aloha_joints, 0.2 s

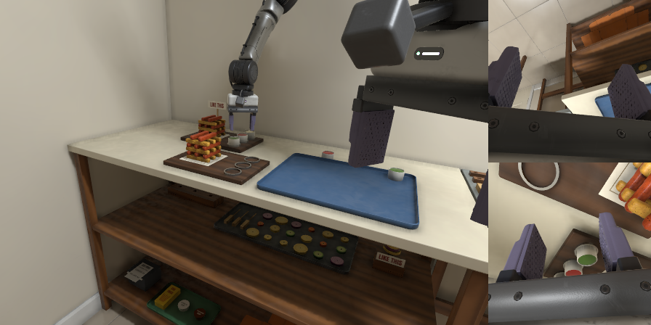R joints 19 75 -74 99 57 -42 -35, 271 -489 128, 0 0 -100, 95 -33 0, 58. L joints 29 36 -44 104 46 -100 44, 461 229 265, 0 0 -100, 0 -100 0, 94. Torso joints 671. Base. Camera 680 353 346, -42 -84 -35, -90 44 4
[0.508, 0.636, -0.765, 1.823, 0.807, -1.739, 0.772, 1.00, 0.327, 1.312, -1.287, 1.727, 1.003, -0.733, -0.614, 0.62, 0.671, 0.000, 0.000, 0.000]

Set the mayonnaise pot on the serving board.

[0.508, 0.636, -0.765, 1.823, 0.806, -1.739, 0.773, 1.00, 0.281, 1.339, -1.322, 1.790, 0.899, -0.689, -0.675, 0.62, 0.671, 0.000, 0.000, 0.000]
